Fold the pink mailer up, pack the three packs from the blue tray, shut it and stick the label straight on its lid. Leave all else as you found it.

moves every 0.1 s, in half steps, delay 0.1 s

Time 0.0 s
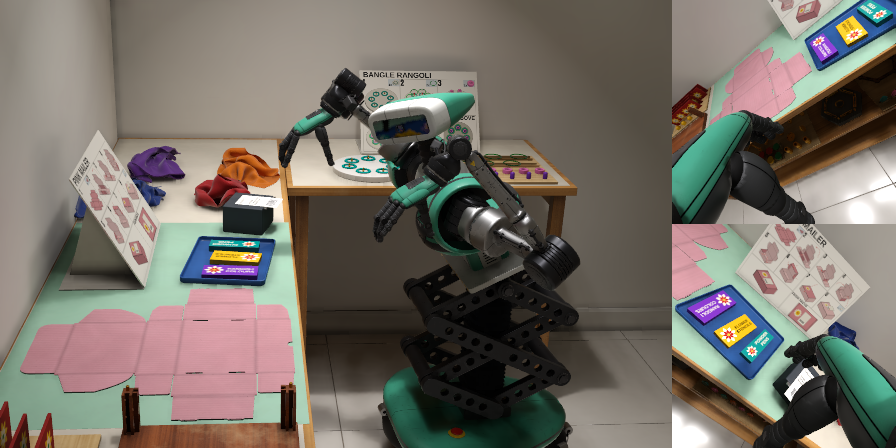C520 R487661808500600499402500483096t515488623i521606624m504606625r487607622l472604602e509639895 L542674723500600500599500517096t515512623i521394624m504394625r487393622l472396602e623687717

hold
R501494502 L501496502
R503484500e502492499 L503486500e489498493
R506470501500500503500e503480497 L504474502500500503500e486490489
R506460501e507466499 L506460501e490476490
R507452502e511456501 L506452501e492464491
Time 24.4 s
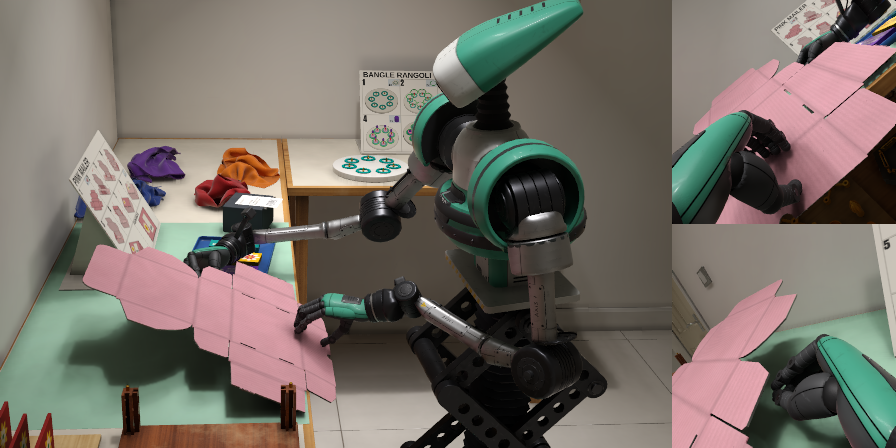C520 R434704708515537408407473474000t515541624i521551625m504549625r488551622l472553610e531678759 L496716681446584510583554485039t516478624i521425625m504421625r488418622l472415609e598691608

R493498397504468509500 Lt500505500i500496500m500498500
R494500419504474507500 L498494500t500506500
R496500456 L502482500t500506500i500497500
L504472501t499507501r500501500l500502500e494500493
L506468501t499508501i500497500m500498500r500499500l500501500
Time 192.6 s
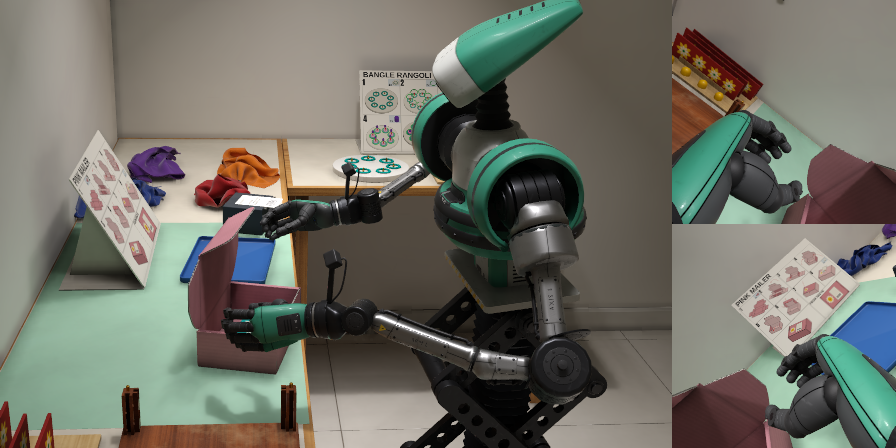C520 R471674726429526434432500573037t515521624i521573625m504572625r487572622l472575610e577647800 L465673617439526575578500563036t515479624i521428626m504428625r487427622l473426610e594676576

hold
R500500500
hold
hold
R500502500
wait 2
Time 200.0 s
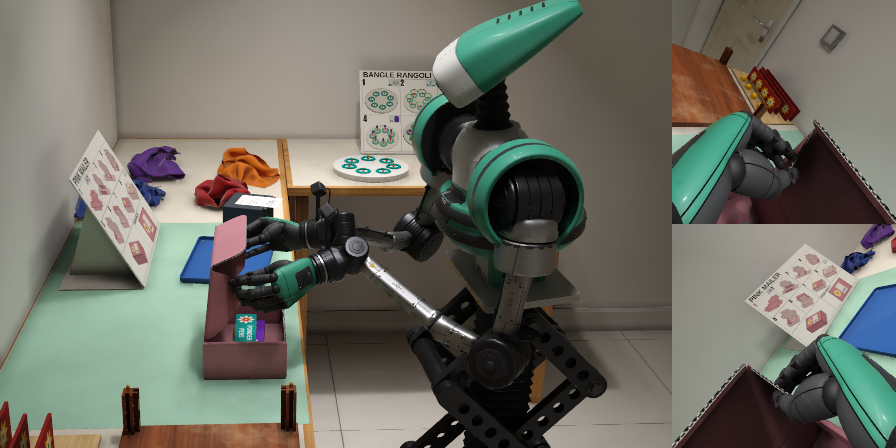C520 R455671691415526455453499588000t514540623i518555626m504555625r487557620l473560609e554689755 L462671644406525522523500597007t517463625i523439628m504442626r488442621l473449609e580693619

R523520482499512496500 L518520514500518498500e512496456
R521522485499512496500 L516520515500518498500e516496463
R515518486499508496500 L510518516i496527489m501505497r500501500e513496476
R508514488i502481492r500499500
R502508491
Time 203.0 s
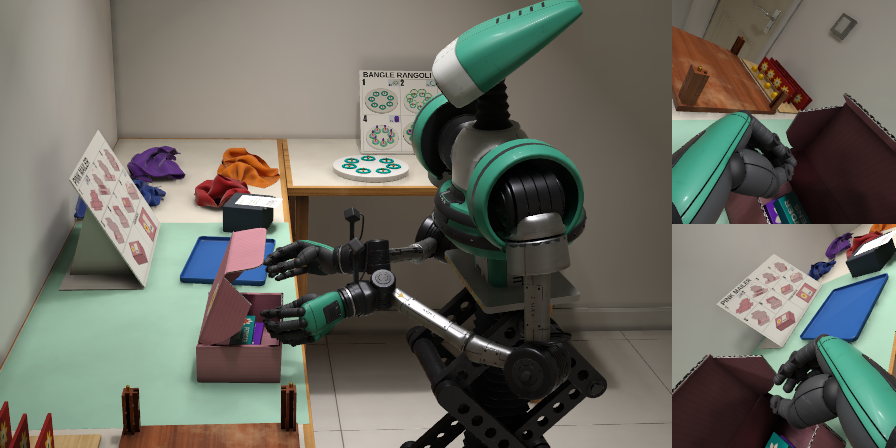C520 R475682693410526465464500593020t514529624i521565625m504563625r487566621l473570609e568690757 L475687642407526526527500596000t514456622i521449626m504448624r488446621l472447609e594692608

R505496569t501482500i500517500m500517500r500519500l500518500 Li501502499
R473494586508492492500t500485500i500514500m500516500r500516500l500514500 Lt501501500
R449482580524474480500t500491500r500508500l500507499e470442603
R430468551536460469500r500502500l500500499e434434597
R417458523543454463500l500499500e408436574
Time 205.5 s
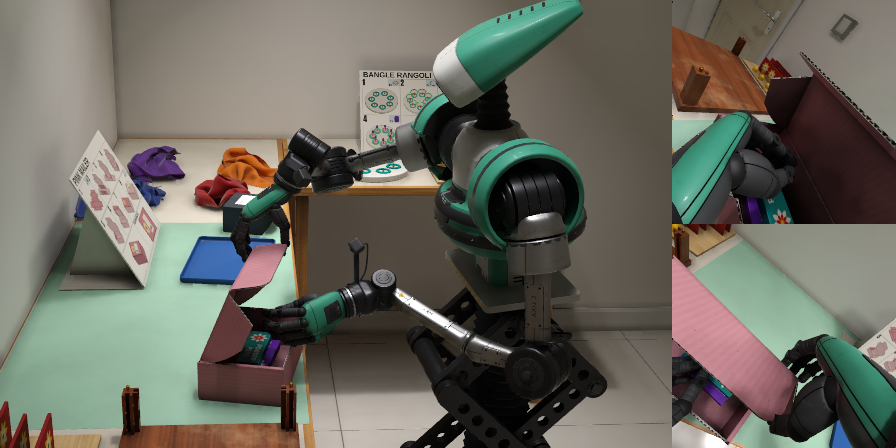C520 R471665667512599501401512494042t512525623i521582625m504581625r487581622l472582609e501647746 L475686642407526526527500596000t514459623i521450625m504446625r488444621l472447609e594692608

R493490586480516511500t504526488i500479494m500485497r500496500l500496500e541506597 L513482448500512500500t501518501i500482501m500486500r500486500l500482501
R496498573464530521500t498473508i501510503m500499502r500492500l500493500e560524599 L517480447500512500500t500516500i499483499m500486500
R495506559453538527500t498470510m500502503r500493500 L514478445500512500500t500509500r500492500l501491500
R494512546457534526500 L509480451500510500500i500495499l500494499
R496510526475520516500 L503490470500506500500
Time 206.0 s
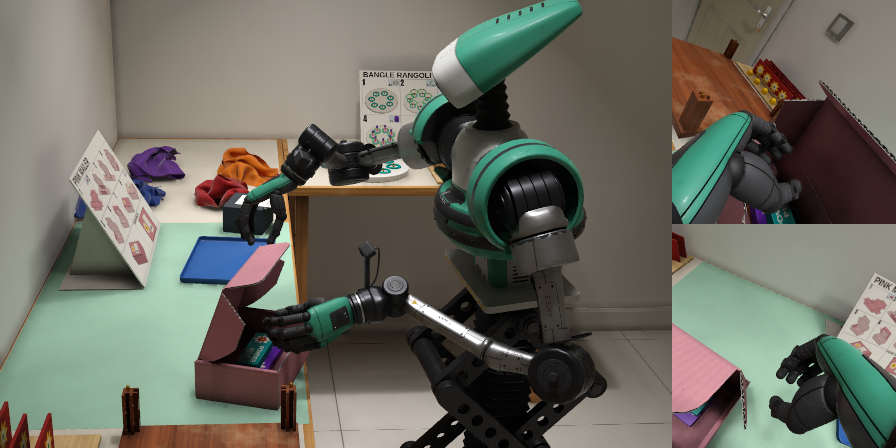C520 R468665684496597474401499513030t515526624i521571625m504571625r487573622l472576609e511650769 L479682629410526536537500593034t515478624i521429625m504428625r488429621l473428610e601686593

R498504509491508506500
L500500498
hold
hold
R501500504498502502500 L502498498
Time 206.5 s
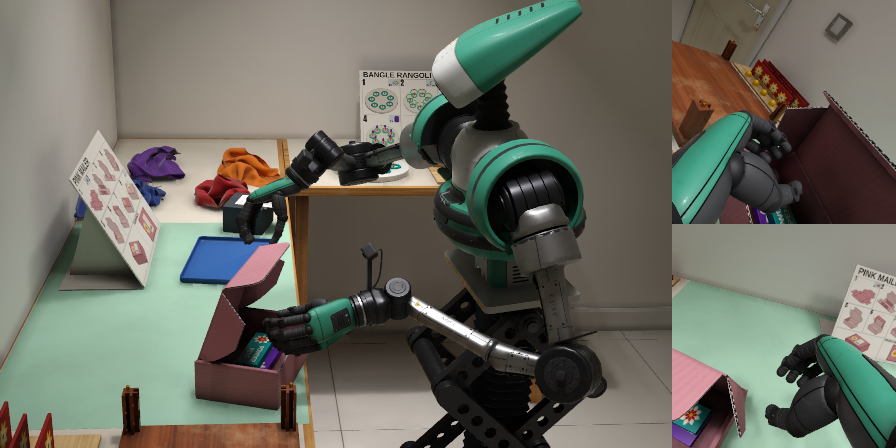C520 R467666686490594468402496519036t515521624i521572625m504572625r487573622l472575609e517651775 L479681627411526537539500592036t515479624i521428625m504428625r488427621l472425609e602683588

R500502508493504506500 L502496491500502500500
R497512523476516514500 L500490473500508500500
R494520536462530523500 L496484456500510500500
R492528545453538529500 L490478447500512500500
R493528543450538532500 L485478446500512500500e497448435
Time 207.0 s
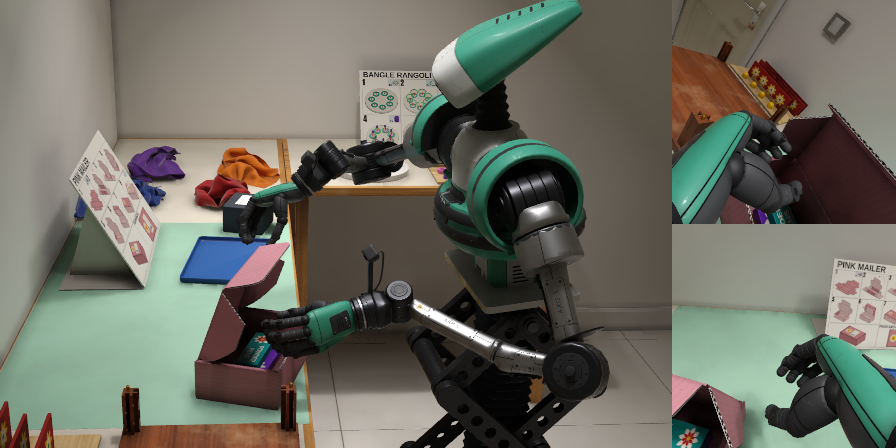C520 R465668691474585454406490534036t515521624i521573625m504572625r487573622l472575609e525653782 L479679621413526542543500590036t515479624i521428625m504428625r488427621l472425609e604679583

R498532537450538532500 L482478447500512500500
R506532527452538532500 L479480445500512500500e499452453
R524526505452538532500 L479480445500512500500e505460466
R538516485450538532500e539578462 L482480449500512500500e503460469
R545510471450540532500e535594439 L490486467e501472477
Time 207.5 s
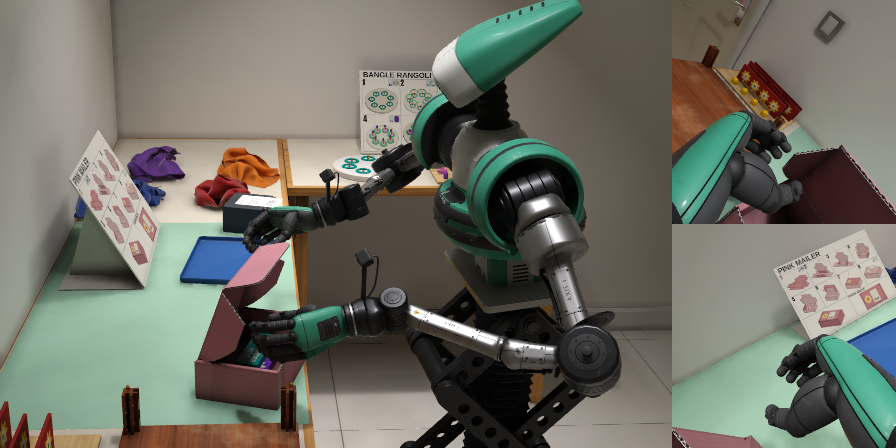C520 R466674696439549438426490566036t515521624i521573625m504572625r487573622l472575609e542658789 L475674608418526551553500585036t515479624i521428625m504428625r488427621l472425609e604667570

R540508470453538529500e532592427 L497494486e500488490
R526504478468526520500
R510502491
hold
hold
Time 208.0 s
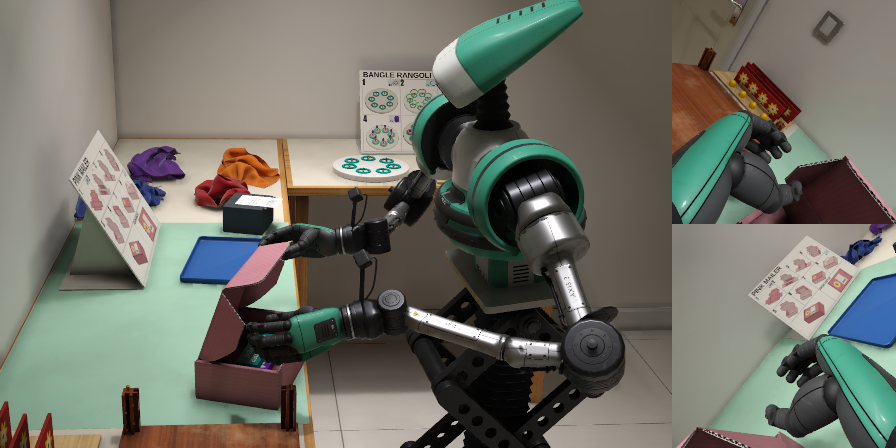C520 R472674692420521444442500582036t515521624i521573625m504572625r487573622l472575609e549675778 L475672605419526553555500584036t515479624i521428625m504428625r488427621l472425609e604663567

hold
R525506486502510498500 L498506498500506500500
R549512474502522498500 L493510497500510500500
R561516463501528496500 L491514496500512500500
R557516460503530495500e543564400 L493512495500514500500
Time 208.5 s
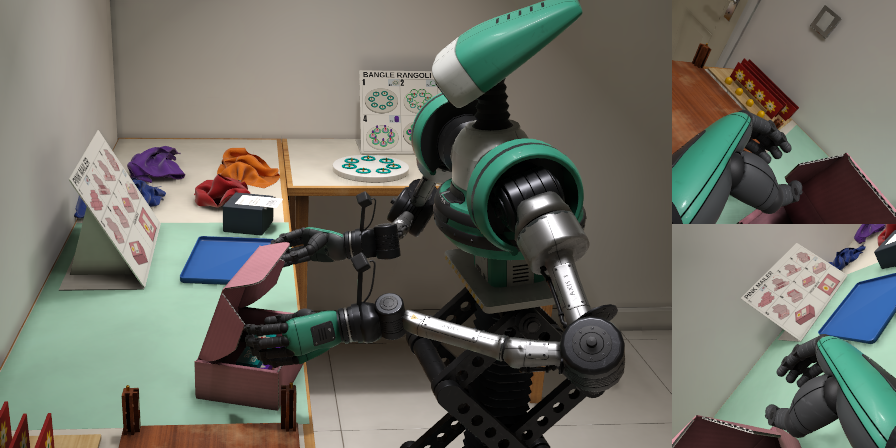C520 R478676690415522451450500587036t515521624i521573625m504572625r487573622l472575609e551679772 L474674605422526556558500581036t515479624i521428625m504428625r488427621l472425609e604662566

R540514450503530495500e556564376 L493512495500514500500
R522510444501528496500e553552367 L493510495500512500500
R509504459502518498500e532528408 L495508497500508500500
R504500483
R500500498
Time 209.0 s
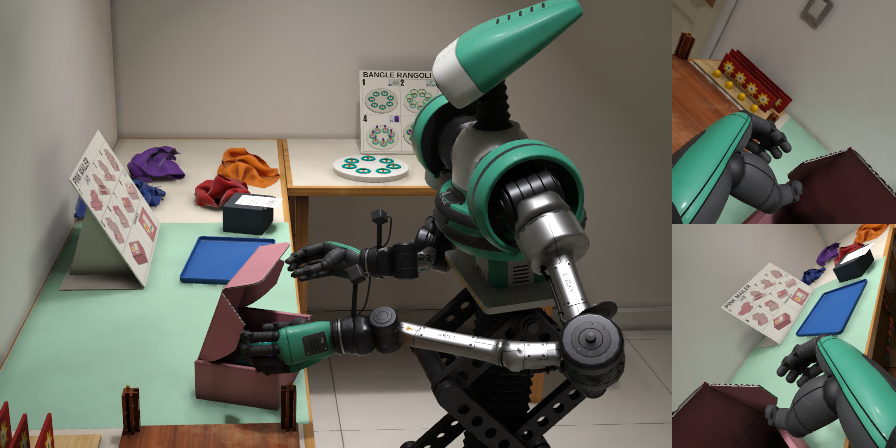C520 R486678680408526470469500595036t515521624i521573625m504572625r487573622l472575609e563692746 L473676604428526564566500575036t515479624i521428625m504428625r488427621l472425609e602659563

hold
hold
hold
R484492493t500504500i500497500m500498500r500497500l500498500 L482500510t500497500i500502500m500503500r500503500l500503500
R468484485t500506500i500495500m500495500r500495500l500495500 L462500523500502500500t500494500i500504500m500505500r500505500l500506500
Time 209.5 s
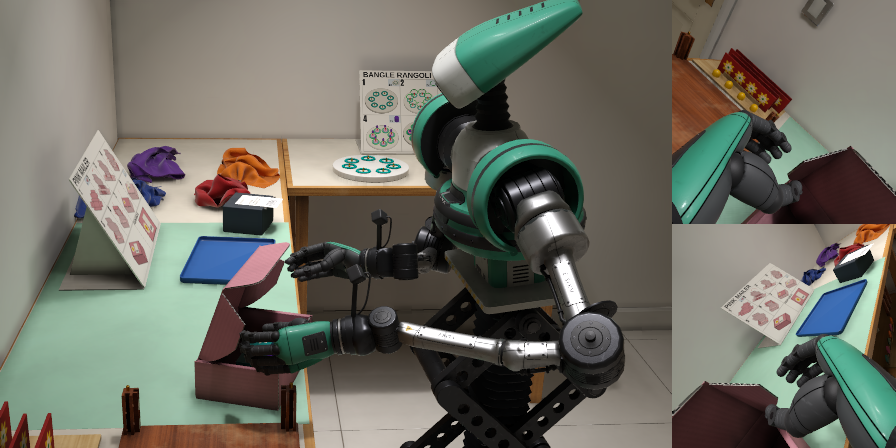C520 R485678679408526470469500595035t515522624i521572626m504572625r487572622l472575609e563693745 L472677605428526564566500575035t515478624i521428625m504428625r488428621l472425609e601660563

R455484482i500495500r500495500 L454496531i500504500m500505500
R457488481t500505500i500494500m500495500r500495500l500495500 L458494530t500495500i500504500m500505500r500505500l500505500
R473494488t500504500i500495500m500495500r500495500l500495500 L476492520t500496500i500504500m500505500r500505500l500505500
Rt499504500i500494500m500495500r500495500l500495500 L492494508t500496500i500504500m500505500r500505500l500505500
Rt499504500i500494500m500495500r500495500l500494500 Lt500496500i500504500m500505500r500505500l500505500
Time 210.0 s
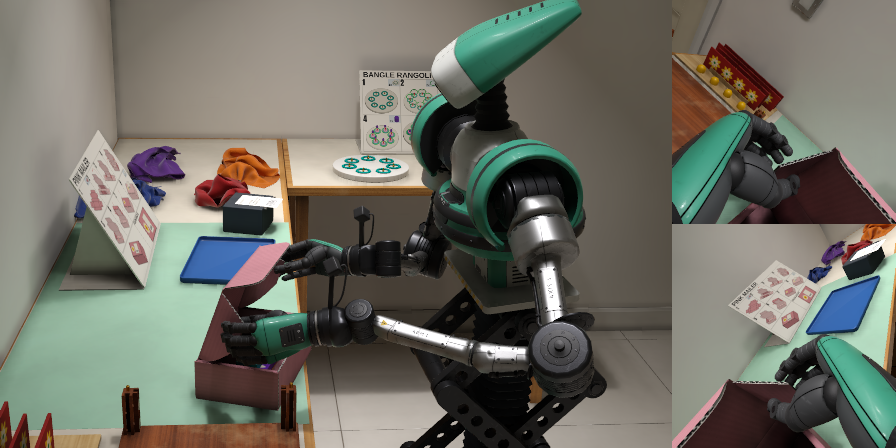C520 R477675675408526470469500595019t515530624i521563626m504564625r487564622l472567609e558693738 L463675610428526564567500575020t515470624i521435625m504437625r488436621l472434609e592664564

R502498500t500504500i500494500m500495500r500495500l500494500 Lt500496500i500505500m500505500r500505500l500505500
Rt500505500i500494500m500495500r500494500l500494500 L500500500t500496500i500505500m500505500r500505500l500505500
Rt500505500i500494500m500495500r500494500l501494500 Lt500496500i500505500m500505500r500505500l500505500
Rt500505500i500494500m500495500r500494500l501494500 Lt500496500i500505500m500505500r500505500l500505500
Rt500505500i500494500m500495500r500494500l500494500 Lt500495500i500505500m500505500r500505500l500505500
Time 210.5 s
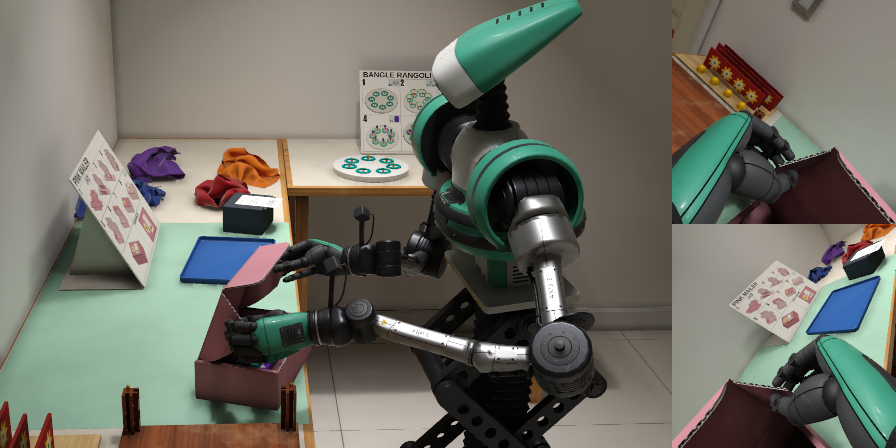C520 R477675675408526470469500595005t515536625i521555626m504557625r487557622l472558609e558693738 L463675610428526564567500575008t515465624i521441625m504443626r488443622l472441609e592664564

Rt500500499m500495500r500499499 Lt500495500i500505500m500505500r500505500l500505500
Rt500506498i500496498m500499499r500497499l500494500 Lt500499500i500505500m500501499r500504500
Rt502516494i499493497m500498498r501496498 Lt500495498i500502499m500502498r500501499l500504500
Rt503525490i499489495m500496497 Lt501485494i499505497m500504497r500503499l500503500
Rt503526489i499488495m500495497r501496498 Lt503475490i499509495m500506497r500503498
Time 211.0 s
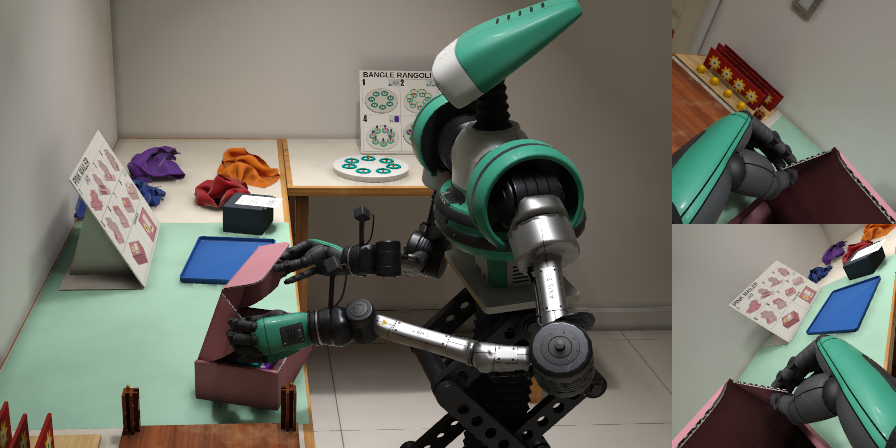C520 R477675675408526470469500595000t515537624i521550625m504553625r487555622l472550610e558693738 L463675610428526564567500575001t515463625i521448625m504447625r487447622l472448609e592664564

Lt503474489i499511495m500507497r501504498
Li499510496r501505498
hold
Lr501504498
R495500507 L502500508500496500500m501507497r501505498
R484500518498496500500 L507502521500488500500e499528523
R476502528498492500500 L510502535502482500500e498544537
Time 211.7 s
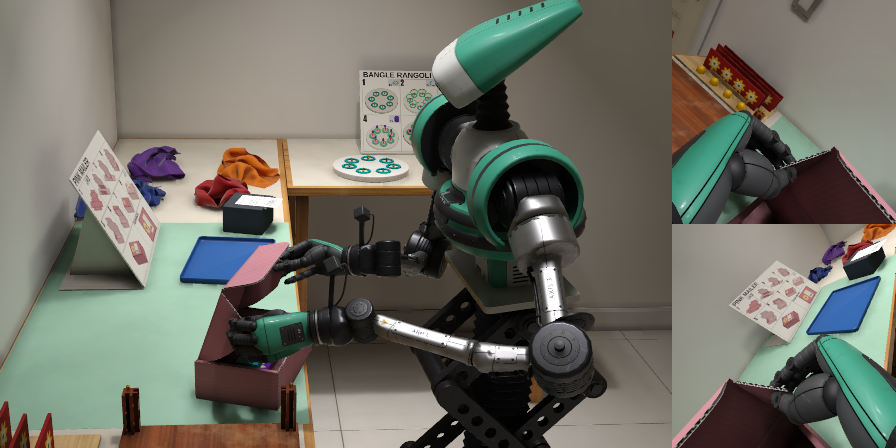C520 R477675676408526470469500595000t515538624i523549625m504553624r487555622l472550610e558693739 L463675610427526564566500575000t515461624i520448624m504447625r488447622l472449609e592665565

R471502533500490500500 L509502541502478500500e496552546
R471502533500490498500 L507500541500478500500e494554555
R470502530500492498500 L507500541500480500500
R471502527500492500500t503525490i496488494 L506500542500480500500
R471502527500492500500 L506500544502480500500
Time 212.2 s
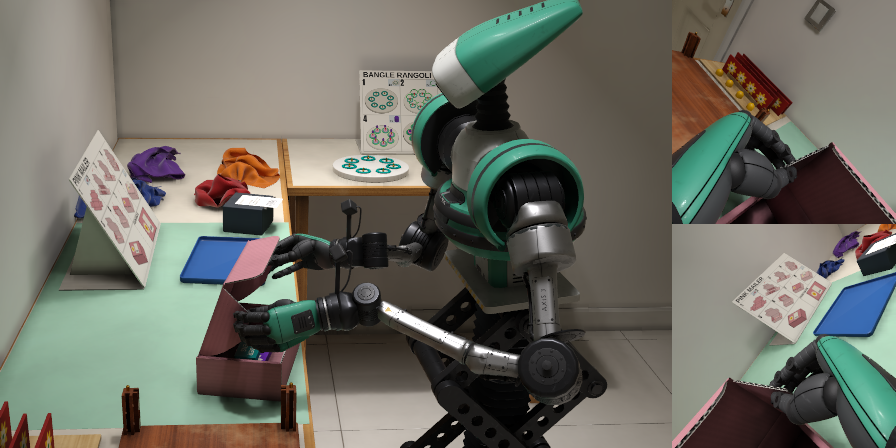C520 R470676682411526463462500592000t515538624i523549625m504553624r488555622l472550610e556691748 L465676619417526550552501586000t515461624i521448625m504447625r488448621l472449609e591677576

R472502529500492500500e491486541 L506500544502480498500
R472504529500492500500e489484542 L504500546500480500500
R471504527500490500500 L503500547500480500500
R471504527500490498500 L503500547500480500500e479530568
R471504525500490498500 L503500547500480500500e476526567
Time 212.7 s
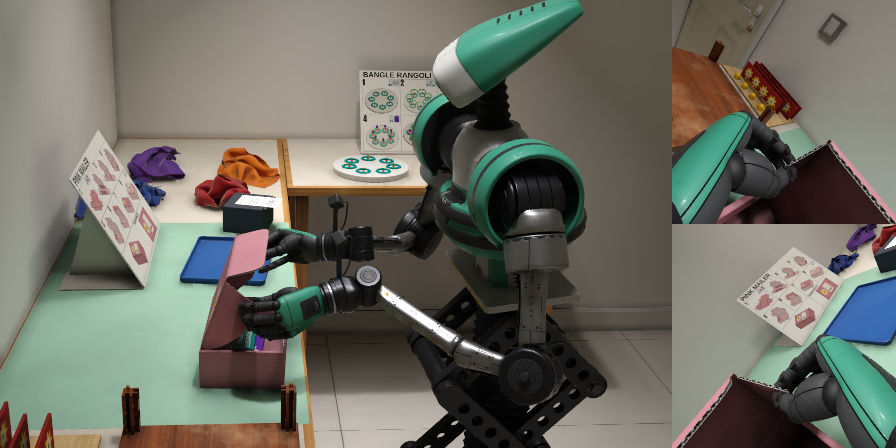C520 R463676689413525457455499589000t514539624i518551625m504553624r488554621l472550610e554688758 L466676628409526534535500594000t515460624i520447625m504447625r488449621l472449609e587687594

R471504525500492498500 L503500549500480500500e477522569
R478504519500494498500 L503500540502484500500
Rt505524490i502485493r500499500
R496504501500498500500 L498498509t502477490i499513495r500502499
hold
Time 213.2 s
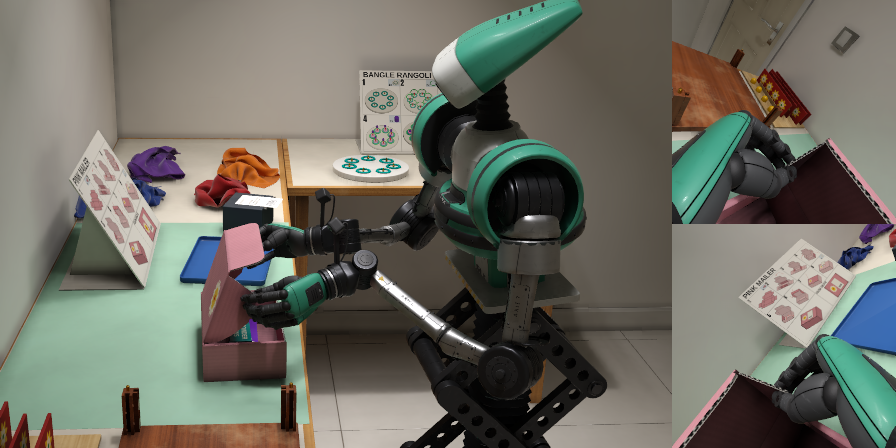C520 R457676694416525452450500587000t514539624i518551625m504553624r488553621l472550610e552685765 L466676637405526519520500598000t515460624i520447625m504447625r488449621l472449609e582692608

L498500502500502500500
hold
hold
R502506491500506498500 L499500506500500498500
R505506485500512498500i502483493 L501502512500496500500
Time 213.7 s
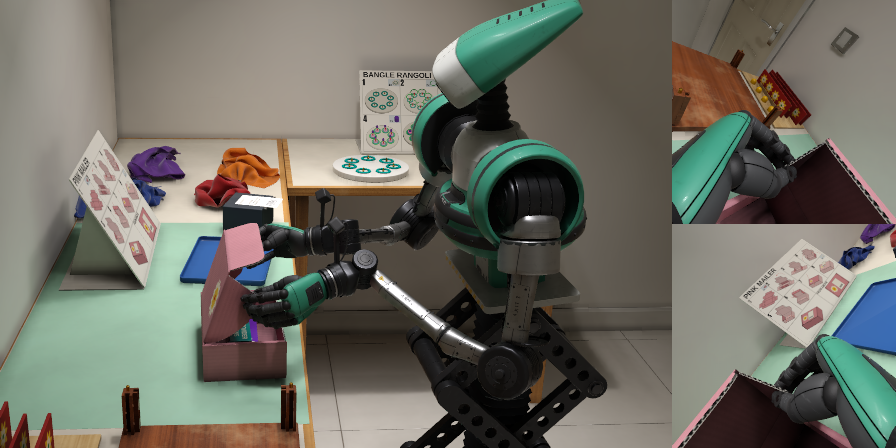C520 R457676694416525453451500587000t514539624i518551625m504553624r488553621l472550610e552685764 L466676637405526519519500598000t515460624i519447625m504447625r488449621l472449609e582692608

R506508480500514498500 L499502515500496500500
R506508480500514498500 L500504516500496500500
R505508478500514498500t503523490r500498499 L500504516500496498500
R503506479502514500500 L500504516502496500500t501477489i501514493r500501500
R503504485t502523490i500484493m500497499r500498499 L499504513i501513494
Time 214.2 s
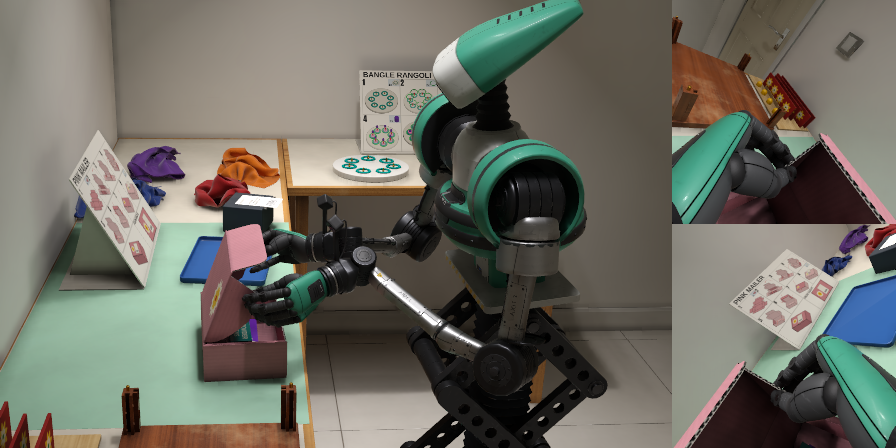C520 R458677691411525463462501592000t516539624i519553626m504552624r488552621l472549610e552688755 L467676639404526513514500599000t515460624i519446625m504447626r488450620l472449609e581693612

hold
R501504494 L498500509t499477490i498512495r500502499
Rt502522490i503482492
hold
Li499515494
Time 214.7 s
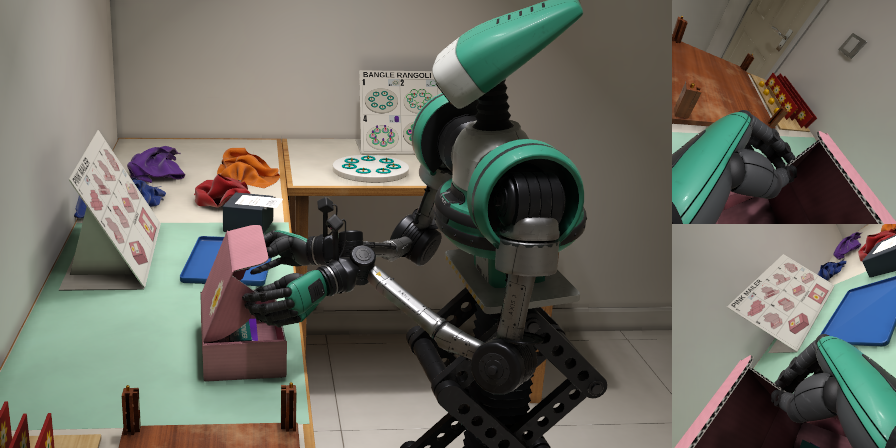C520 R459677690409525466465499593000t516540624i520553626m504552624r488550620l472549610e552689752 L467677640404526512512500599000t516460624i521445625m504446626r487451621l472449609e581693614

Rt499522490i499483493
R503504495 L503504505t499478490i499513495
R511512495t497522490i496485493 L510512508
R518516496500498500500 L516520509
R519520496 L516524509i498514494
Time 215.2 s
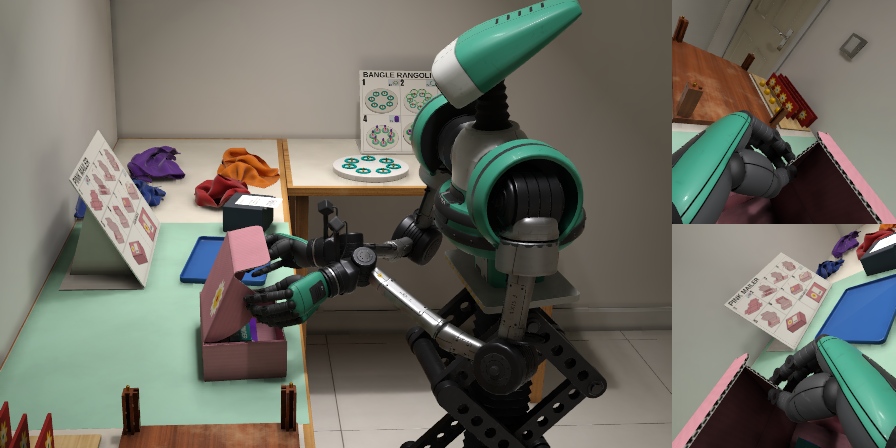C520 R460679690410526466465500594000t519540624i523554626m504552624r488550620l472549610e553690752 L468678640404526512512500599000t516460624i522445625m504446626r487451620l472449609e582693613

R518524496t497521491i498480491 L516524507i498513495m500508496
R518528496e511498512 L514524507
R516528496i499481492 L512526508
R514530497 L510528506
R511524495i498483493 L507524505
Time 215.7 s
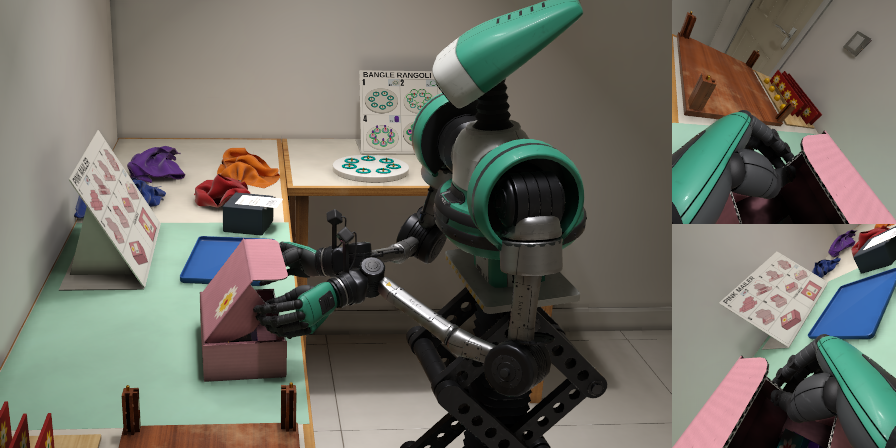C520 R464684691409525466465500594000t517539624i524553626m504552624r488550620l472549610e556689755 L472683641404525512512500599000t515460624i521445625m503447626r488452620l472449609e586693612

Rt496522490i494485494m501499500 L503516505i499515494
R500504492
hold
Ri498479490
hold
Rt499516494i500483493 Li500516493
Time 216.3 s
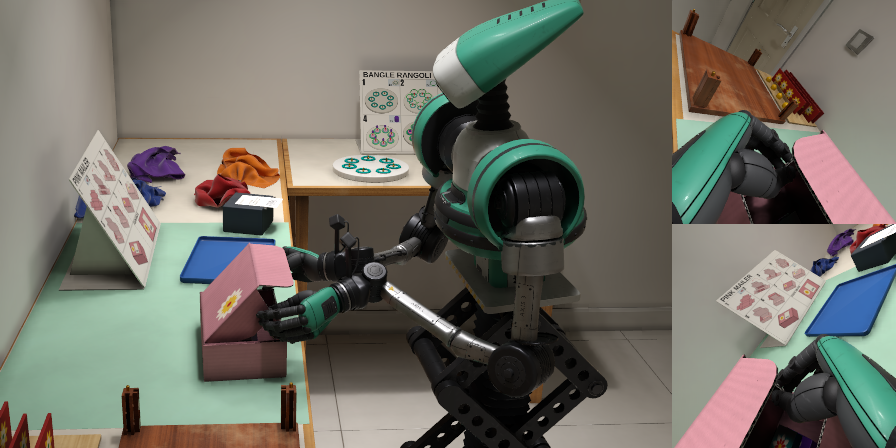C520 R465686691409525466465500594000t515540624i521554626m505552625r488550620l472549610e557689755 L473685641404525512513500599000t514460624i520445625m503447626r488452620l472449609e588693612

R499502496t499506498i499495498m500499500
R499498496t499500500i497501500m500501500r500501500l500501500
R500496498t498500499i496502500m500502500r500502500l500502500 Li500514494
R500494502t498499499i498502500m500503500r500503500l500503500
R516492509t499498500i499502500m500503500r500503500l500503500 Lt500479491i500515494
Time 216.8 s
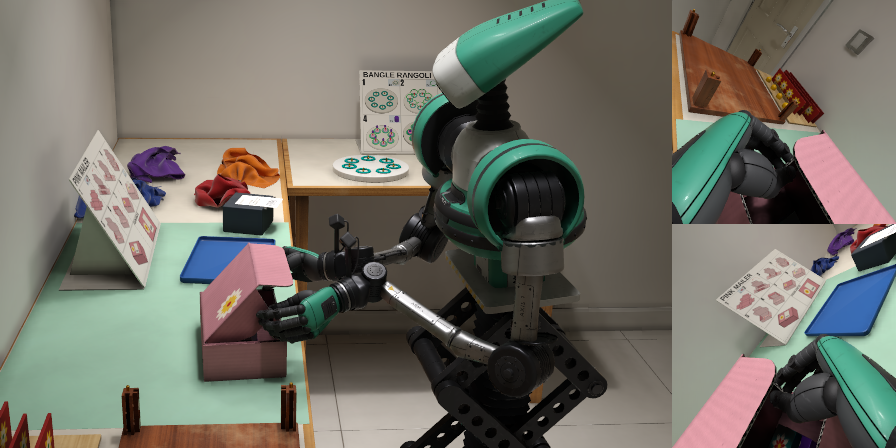C520 R465686691410526465464500593002t516538624i520557627m505554625r488552620l473551609e558689756 L473685641404525512513500599000t514460624i520445625m503447626r488452620l472449609e588693612

R536488512t499494500i499506499m500506500r500507501l499507500
R549486515t500489500i500512498m500512500r500512501l500517500
R546486514t500485500i501519498m500517499r500512501l500519500e522492526
R529492510t500483501i501517499m499522499r500514501l501521500
Rt500482500i501514500m499519500r500515501l500518500
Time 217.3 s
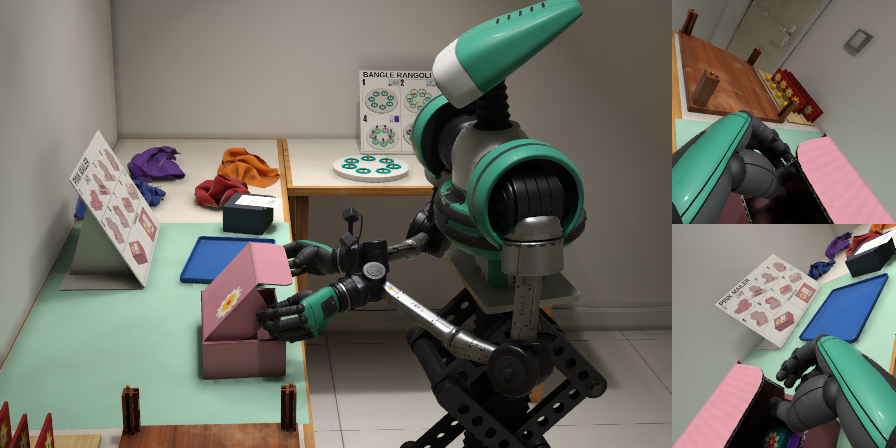C520 R473683694410526465464500593025t515528624i520569625m505567625r488564621l472567610e562688760 L473685641404525513513499599000t514460624i520446625m503447625r488452620l472449609e588693612

Rt500487500i501508500m500511501r500513501l501512500
Rr500512500l500507499
hold
Rr500505499
R496500526l500501500
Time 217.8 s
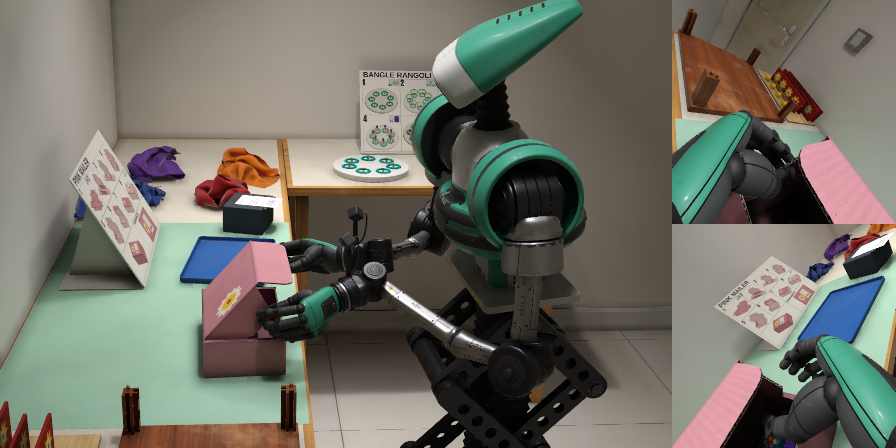C520 R474683695410526465464500593060t515510624i521584625m504585625r488583622l473586609e563688761 L473685641404525513513499599000t514460624i520447625m503447625r488452620l472449609e588693612

R487500569
R473494598509490494500e503440602
R459486598524474480500e484408627
R439470572538458471500e456392619
R418456535545452465500e429398586 Le494498493
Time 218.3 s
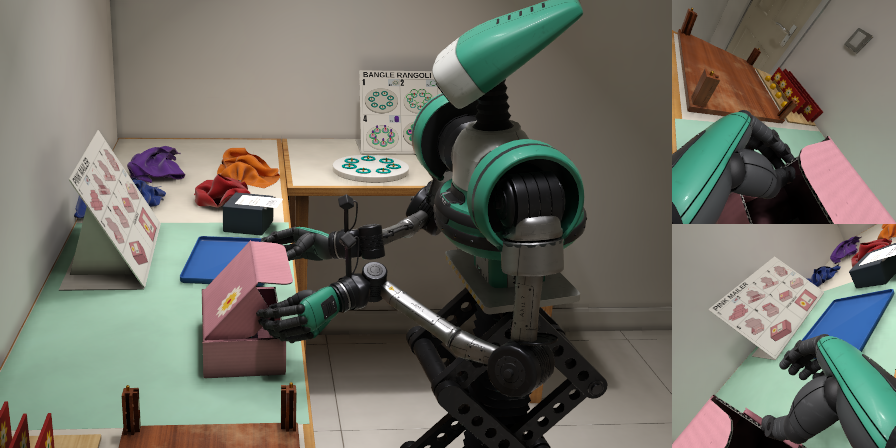C520 R469682710414533460457495590060t515509624i521584625m504585625r488585621l473587609e562677779 L473685641404525513513500599000t514460624i520447625m503447625r488452620l472449609e588693612

R408446503547448465500e410418547
R410436482547448465500e401438515
R434430462547448463500e395456491 Lt502478490
R467424444547448463500e390468470
R498432427549446464500e390476449
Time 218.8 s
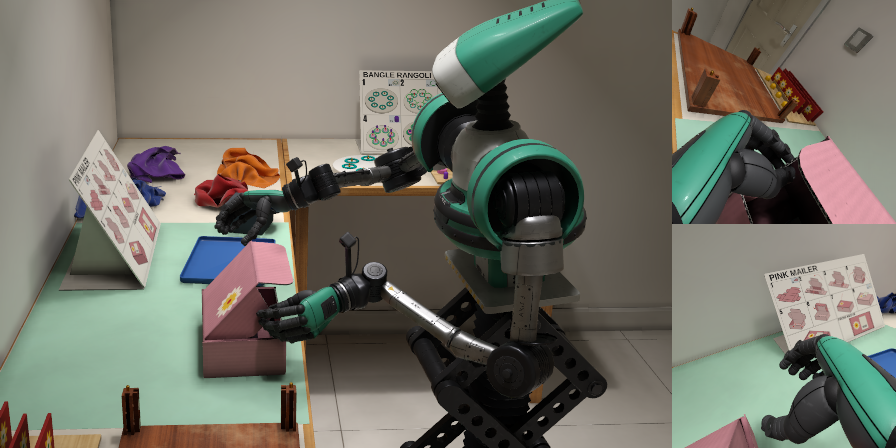C520 R449668709454575453417483553060t515509624i521584625m505585625r488585621l473587609e534656787 L473686641404525513513500599000t514460624i520447625m503447625r488452620l472449609e587693611

R515446414549446464500e388480431
R526464406549446462500
R534484400547446463500
R540500398547448465500
R544508397546450467500
